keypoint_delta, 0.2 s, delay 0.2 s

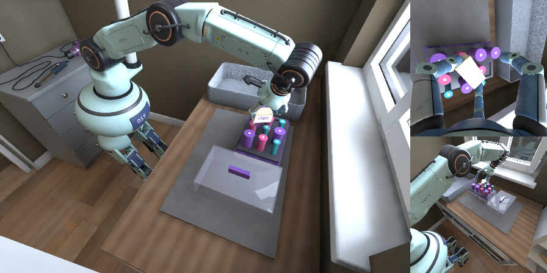R 195 435 536, -5 87 50, 83 -24 51, 76, tips 0 -43 146, 45 26 147, -38 23 147. Base. Camera 638, -1 74 67, 100 1 0

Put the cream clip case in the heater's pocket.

R541496547543497527537503467t500505499i500500500m506492499
